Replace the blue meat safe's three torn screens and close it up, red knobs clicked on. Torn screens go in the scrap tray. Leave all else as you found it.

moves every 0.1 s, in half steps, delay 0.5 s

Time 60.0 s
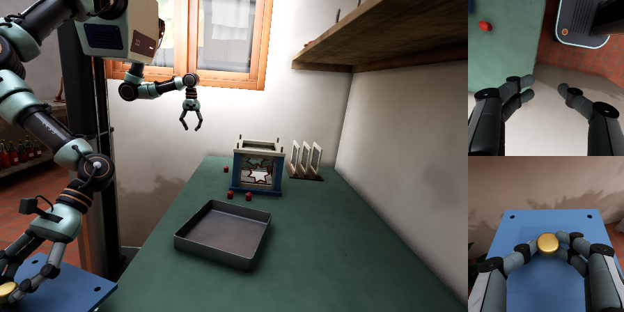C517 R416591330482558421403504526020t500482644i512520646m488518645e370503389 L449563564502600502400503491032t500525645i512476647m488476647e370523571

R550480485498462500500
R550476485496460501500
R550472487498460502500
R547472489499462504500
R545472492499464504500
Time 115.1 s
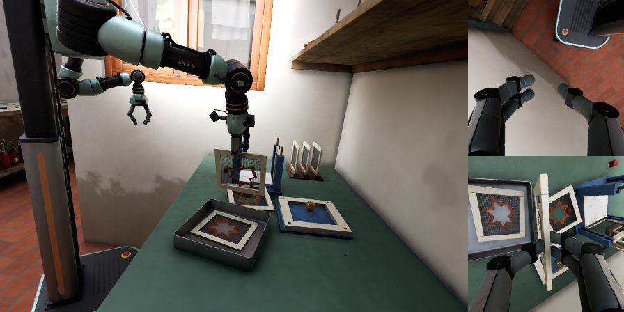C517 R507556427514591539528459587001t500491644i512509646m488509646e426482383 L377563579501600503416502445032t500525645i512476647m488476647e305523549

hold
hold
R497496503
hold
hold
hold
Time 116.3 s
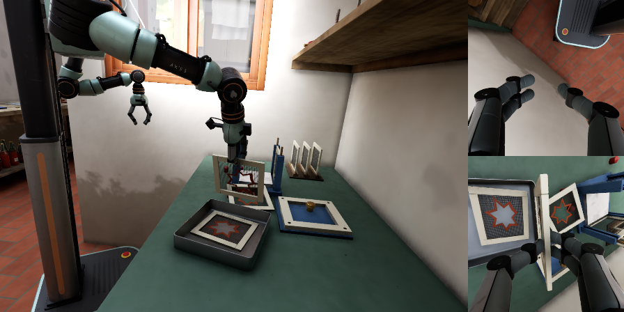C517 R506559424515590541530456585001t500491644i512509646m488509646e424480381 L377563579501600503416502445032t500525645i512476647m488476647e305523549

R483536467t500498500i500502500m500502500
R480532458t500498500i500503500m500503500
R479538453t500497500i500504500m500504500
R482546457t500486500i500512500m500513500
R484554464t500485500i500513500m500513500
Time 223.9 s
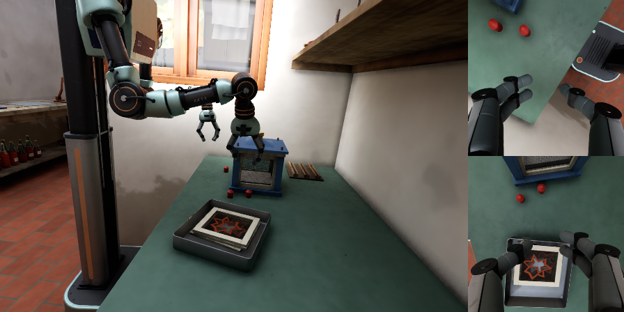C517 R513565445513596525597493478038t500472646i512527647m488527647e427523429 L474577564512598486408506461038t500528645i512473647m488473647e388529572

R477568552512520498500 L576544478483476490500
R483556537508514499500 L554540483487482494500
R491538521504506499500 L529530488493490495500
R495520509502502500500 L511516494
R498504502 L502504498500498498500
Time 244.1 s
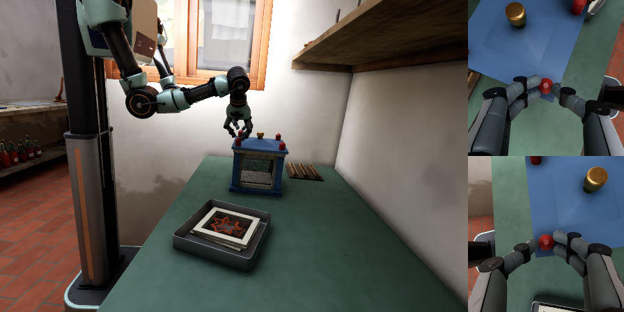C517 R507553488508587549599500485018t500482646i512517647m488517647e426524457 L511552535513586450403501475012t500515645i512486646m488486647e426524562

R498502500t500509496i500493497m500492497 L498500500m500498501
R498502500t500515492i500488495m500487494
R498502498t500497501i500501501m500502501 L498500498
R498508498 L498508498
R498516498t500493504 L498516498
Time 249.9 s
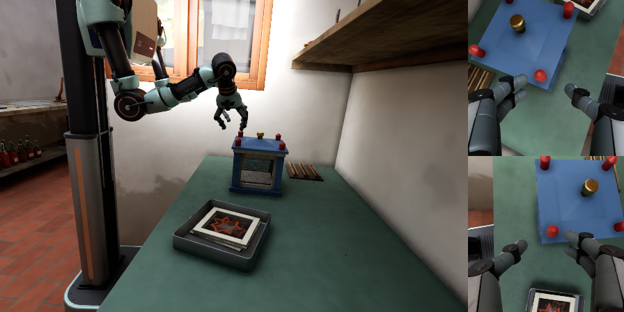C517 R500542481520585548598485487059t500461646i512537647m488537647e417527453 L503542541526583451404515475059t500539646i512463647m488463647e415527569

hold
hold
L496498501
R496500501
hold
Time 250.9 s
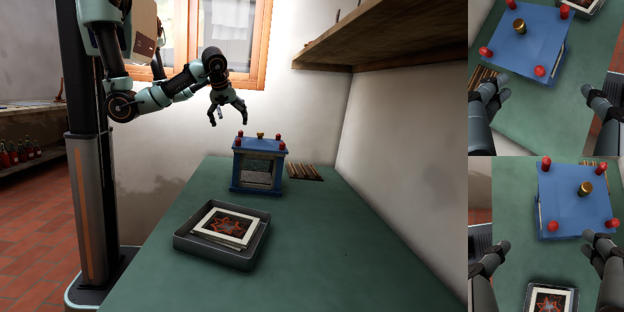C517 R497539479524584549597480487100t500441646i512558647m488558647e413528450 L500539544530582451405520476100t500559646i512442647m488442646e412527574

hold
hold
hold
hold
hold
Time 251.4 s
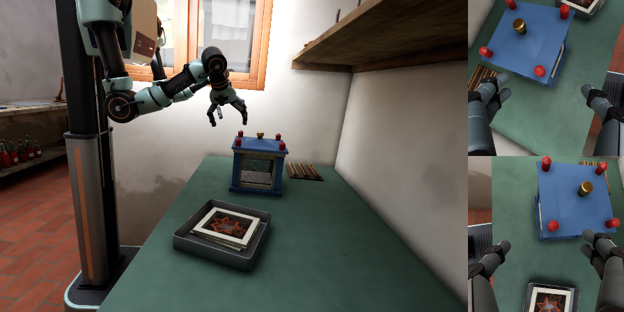C517 R497539478524584549597480487100t500441646i512558647m488558647e413528449 L500539544530582451405520476100t500559646i512442647m488442646e412527574

hold
hold
hold
hold
hold
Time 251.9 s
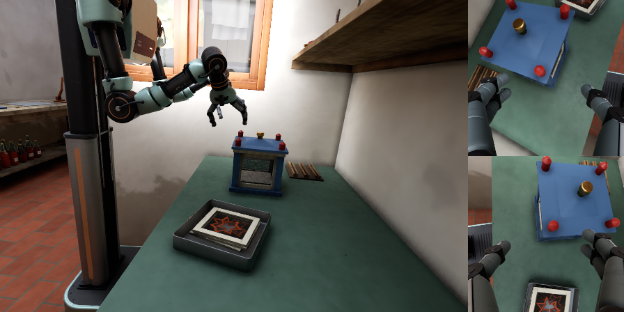C517 R497539478524584549597480487100t500441646i512558647m488558647e413528449 L500539544530582451405520476100t500559646i512442647m488442646e412527574

done
